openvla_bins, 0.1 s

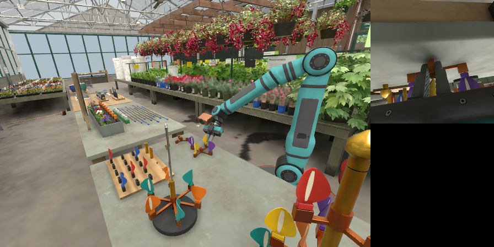R 135 127 1036, -40 87 -28, 79 18 -58, 11. Base. Camera 509, -5 -94 -35

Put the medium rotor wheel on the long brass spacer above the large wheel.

127 121 124 128 126 127 0 128 128 128
